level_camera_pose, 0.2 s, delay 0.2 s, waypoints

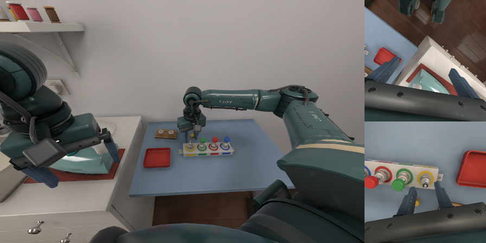R 39 402 398, 0 100 1, -93 1 -38, 40. L -215 249 154, 0 100 0, -88 0 -48, 110. Base. Camera 496, 0 61 80, 100 0 0
R510601350500600501407501462040 L446562288500600500412500452110 B500500500

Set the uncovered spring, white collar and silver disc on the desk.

R510611350500600500407500462040 L446562289
